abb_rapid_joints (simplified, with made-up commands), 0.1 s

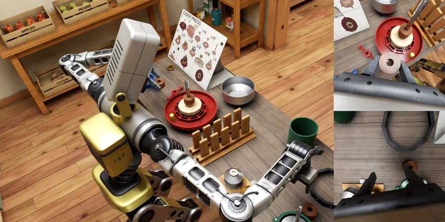R joints 120 92 -122 98 -92 80 2, 378 -508 100, 14 1 -99, 7 -100 0, 76. L joints 102 95 -96 140 -82 61 -6, 338 244 173, 37 -43 -82, -76 -65 0, 53. Torso joints 348. Base. Camera -253 -817 1139, 36 63 -69, 78 -61 -16
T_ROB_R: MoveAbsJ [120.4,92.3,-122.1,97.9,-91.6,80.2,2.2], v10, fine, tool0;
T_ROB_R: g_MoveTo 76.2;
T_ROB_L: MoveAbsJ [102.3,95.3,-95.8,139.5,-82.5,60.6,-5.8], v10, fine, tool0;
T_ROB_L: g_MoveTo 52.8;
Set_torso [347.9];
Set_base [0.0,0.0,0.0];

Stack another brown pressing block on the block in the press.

T_ROB_L: MoveAbsJ [105.5,86.1,-90.7,138.3,-80.4,64.1,3.9], v400, fine, tool0;
T_ROB_L: g_MoveTo 42.8;
Set_base [-0.1,0.0,0.0];
